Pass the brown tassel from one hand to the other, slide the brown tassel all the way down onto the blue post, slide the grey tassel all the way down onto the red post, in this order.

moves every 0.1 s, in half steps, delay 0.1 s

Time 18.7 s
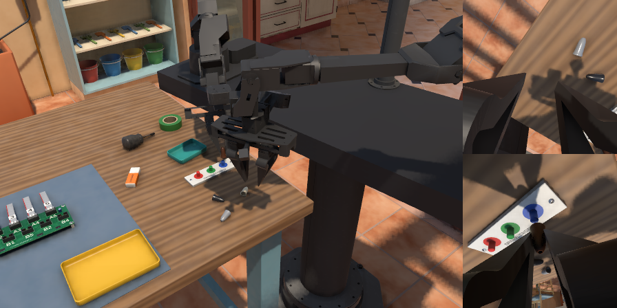C534 R490632442508589454599497512010 L505618399502600501412501547027

hold
hold
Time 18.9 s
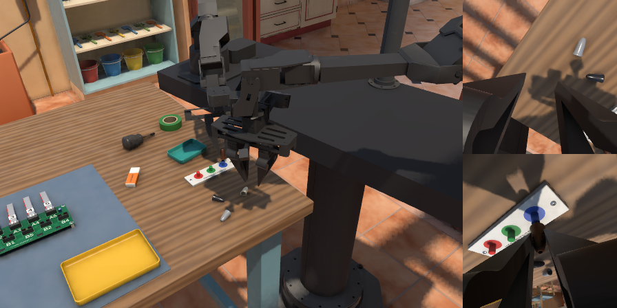C534 R489633441507589454599498511010 L505618399502600501412501547027

hold
hold
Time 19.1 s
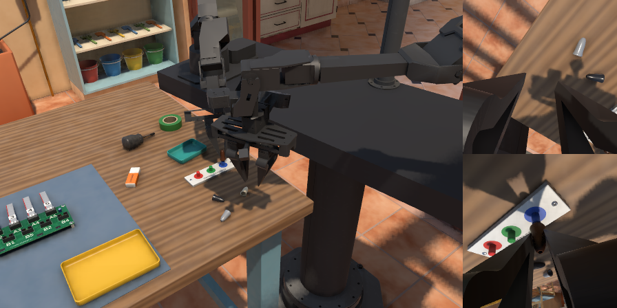C534 R489633441507589454599498512010 L505618399502600501412501547027

R500488487
R502490488496500499500
R504494489
R504498489498500499500
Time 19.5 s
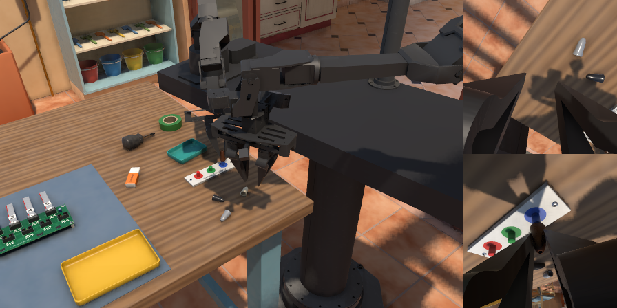C534 R489634441507589455599498512010 L505618399502600501412501547027

R504502489
R504506489500500500500
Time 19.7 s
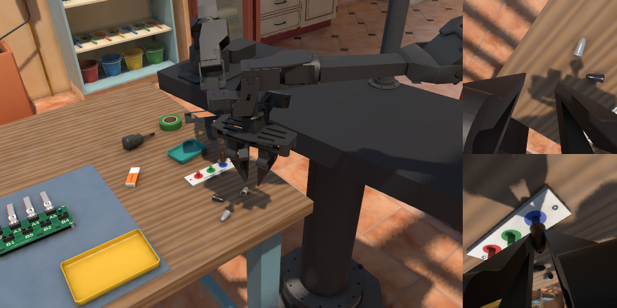C534 R489635441507589455599498511010 L505618399502600501412501547027

R504504487
R504502487
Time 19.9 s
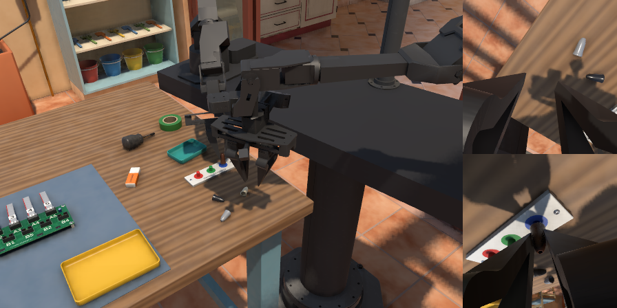C534 R489636441507590456599498511010 L505618399502600501412501547027

R504496489
hold
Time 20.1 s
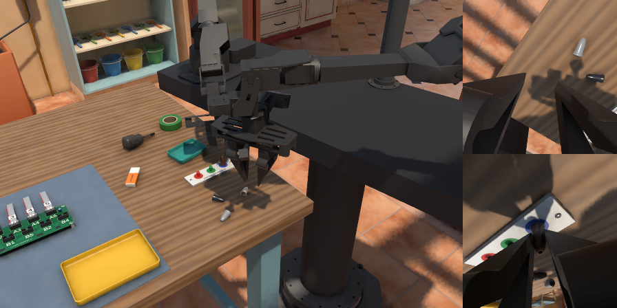C534 R489637441507590457599498511010 L505618399502600501412501547027

R504492489
hold
R504492489498500499517
hold
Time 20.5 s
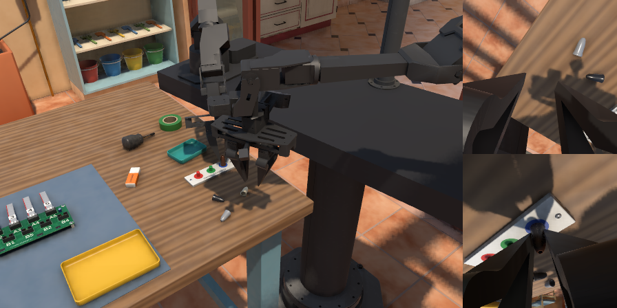C534 R489637441507590457599498511010 L505618399502600501412501547027

hold
hold
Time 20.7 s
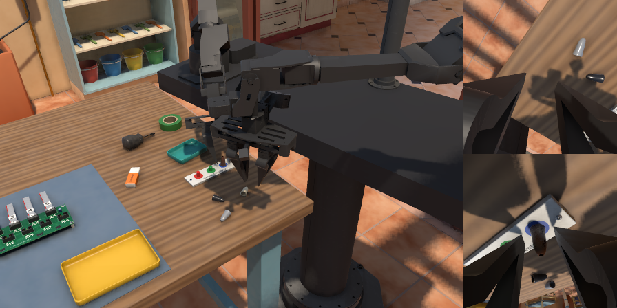C534 R489638441507590457599498511027 L505618399502600501412501547027

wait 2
R500468494494500500500 L493482502498500508500
R498446499494502500500 L491484503495498509500
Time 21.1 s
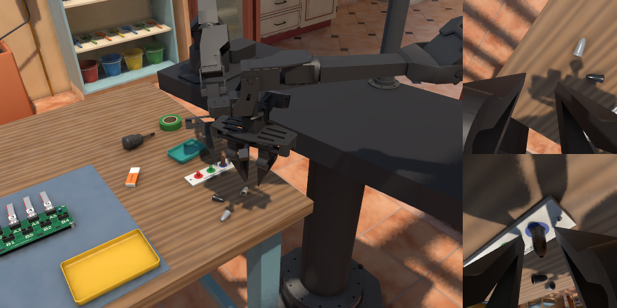C534 R489638441507590458599498511027 L505618399502600501412501547027

R492422504493508496500 L487494507491498510500
R488400505495516488500 L486500510486498510500
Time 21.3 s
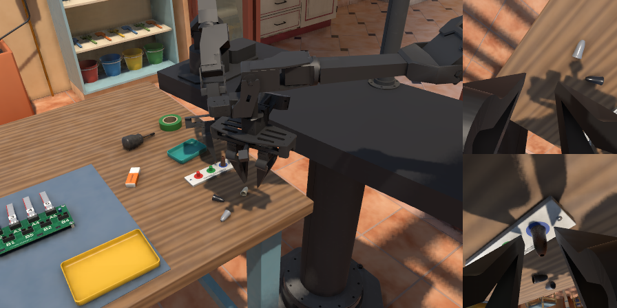C534 R489637442507590458599498511027 L505619398501600500411501546027

R474402502499538470500 L482508511484498512500
R461410498504560453500 L479514512479498514500
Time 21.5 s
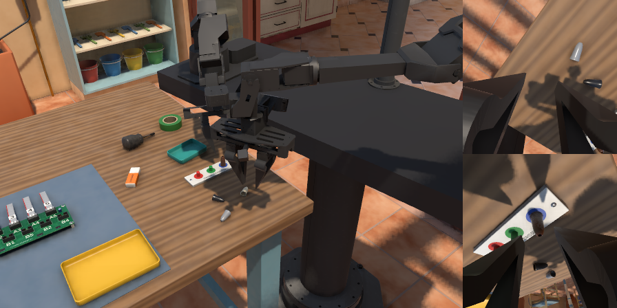C534 R489631443508590458600494507027 L504620399499600496411501545027

R449422497509580438500 L476518511476498518500
R446430498514588429500 L474524511473498521500
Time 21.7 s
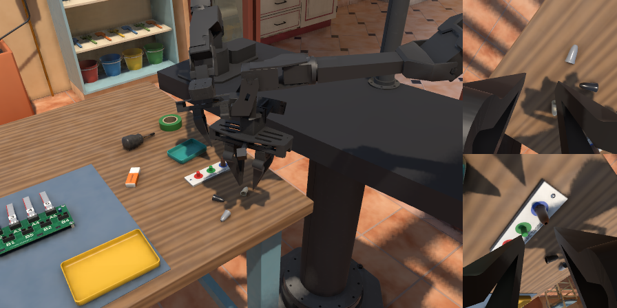C534 R485627444512591460597481488027 L503621400496599490410501544027

R446440504518590422500 L471528512471500525500
R449450509519590418500 L469530511471502525500
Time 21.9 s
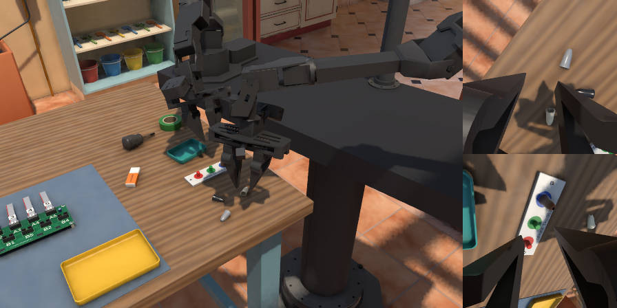C534 R481624445520590462586465462027 L501624401491598483410500543027

R448458511522588417500 L467526511475504526500
R450468512522586415500 L469524511478506523500
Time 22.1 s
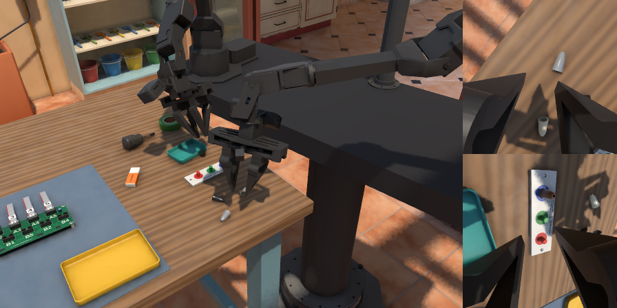C534 R477623447531587462563451439027 L499627402485596475410497543027

R453472515522582415500 L472520510481506519500
R456474513520576416500 L476514509484508516500
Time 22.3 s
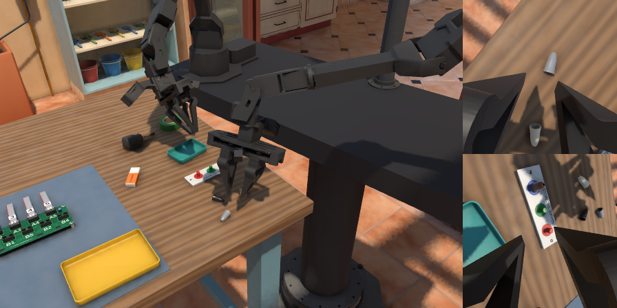C534 R472620448541581459534445424027 L496630402479593470411495545027

R465476510516562429500 L481508509489506513500
R475478505511544445500 L486502506493504510500
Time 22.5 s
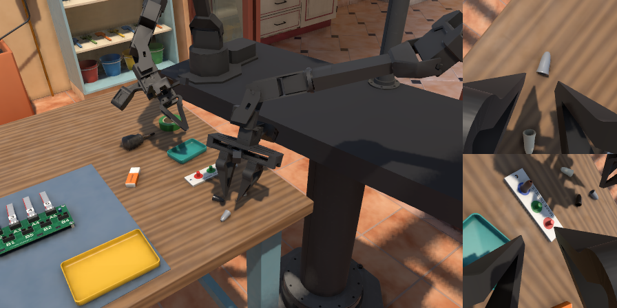C534 R469619449549574454503446416027 L495632403475591467412493546027

R487484500506526466500 L489496503
hold
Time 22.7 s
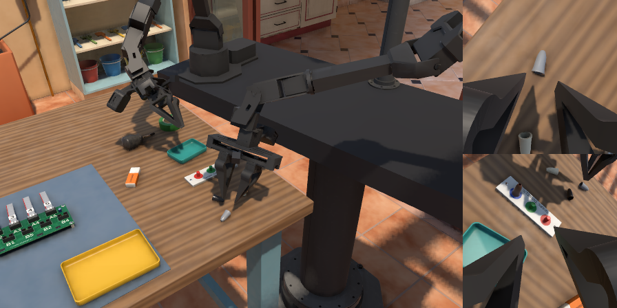C534 R466618450554568450485449415027 L494633404473590465412492547027

L494490500499502504500
L493488502
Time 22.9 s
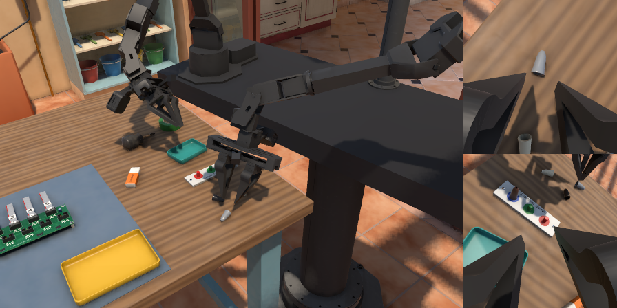C534 R466617450555566449481451415027 L494634404473590465412493547027

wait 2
L490490499
L484496497501502504500
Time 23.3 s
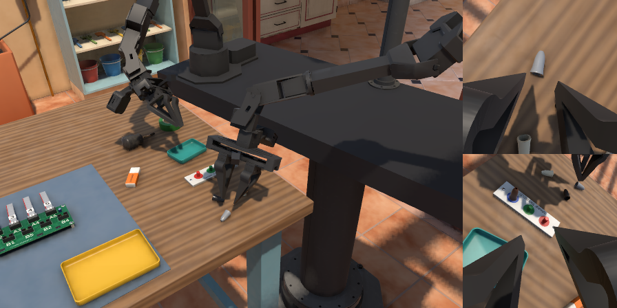C534 R466617450555566449481451415027 L494634404473590465412492548027

L482506492
L477512487501502504500
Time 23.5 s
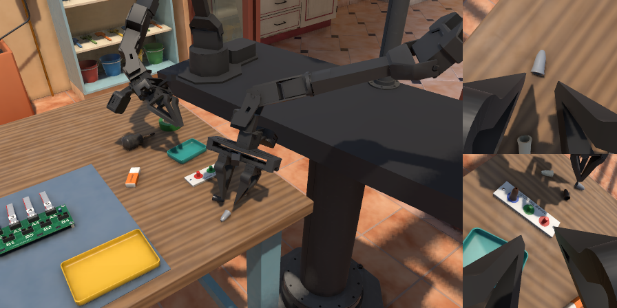C534 R466617450555566449481451415027 L494635404473590465413493548027

L478510485
L479504487500502506500
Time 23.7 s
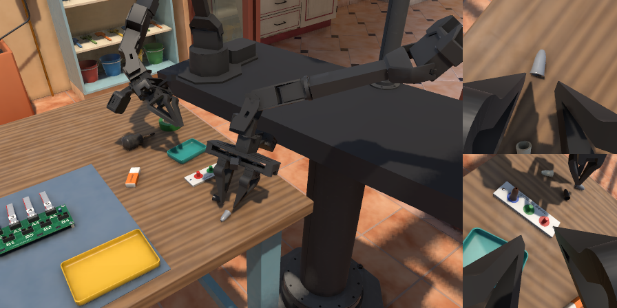C534 R466617450555566449481451415027 L493637403473590465413493549027

L483494495
L484486499
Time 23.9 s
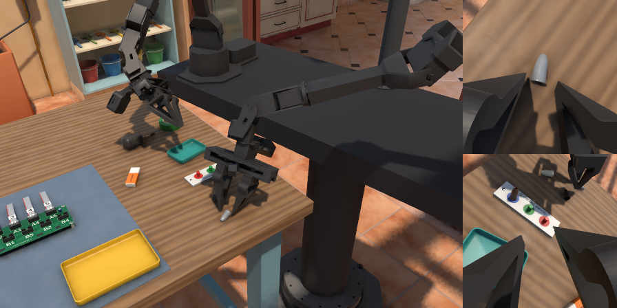C534 R466617450555566449481451415027 L492639401474590465413494549027

L487484500
hold
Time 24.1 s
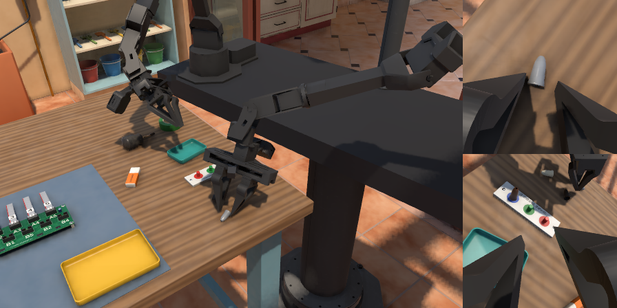C534 R466617450555566449481451415027 L492640401473590465413493549027

L489482501501500504473
hold
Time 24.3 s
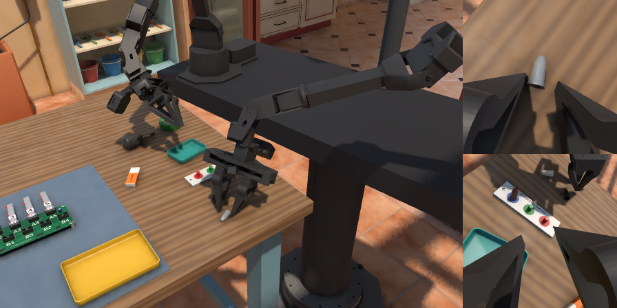C534 R466617450555566449481451415027 L492640401473590465413493549027

hold
hold
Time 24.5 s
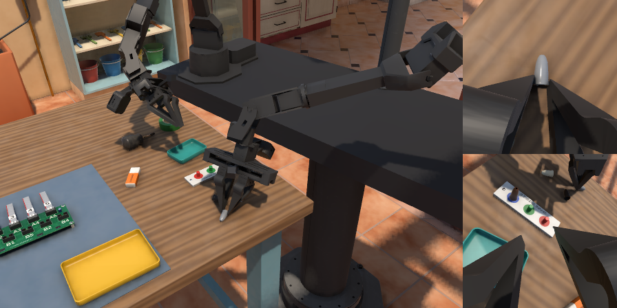C534 R466617450555566449481451415027 L492640401473590465413493549013

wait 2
R502492494496498501500 L487450502501500509500
R500488492495496503500 L482418503501502511500
R501488490494492505500 L481400513496512513500
R504488487494490506500 L475384528491528516500
